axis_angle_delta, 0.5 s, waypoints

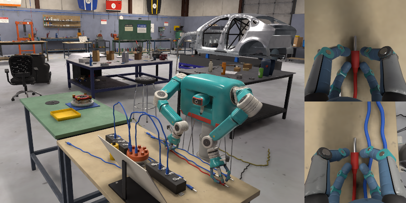R 364 -21 26, -2 -52 -85, -67 64 -37, 29, tips 0 -22 122, 20 0 122, 0 20 121, -19 0 122. L 390 444 23, 3 52 -85, 74 56 37, 28, tips 0 22 122, 20 0 122, 0 -20 122, -21 0 122. Base. Camera 1433 1184 803, -58 -76 -28, -80 60 2

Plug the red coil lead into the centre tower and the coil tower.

right position: -0.1 -0.2 -1.2; rotation: 0.41 0.86 0.31 0.1; gripper: 3.5; thumb: 0.0 -0.2 0.1; index: 0.4 0.0 0.1; middle: 0.0 0.4 0.1; ring: -0.6 0.0 0.2
left position: 0.0 0.1 -0.8; gripper: 3.5; thumb: 0.0 0.2 0.1; index: 0.4 0.0 0.1; middle: 0.0 -0.5 0.2; ring: -0.4 0.0 0.2
base: 0.0 0.0 0.0
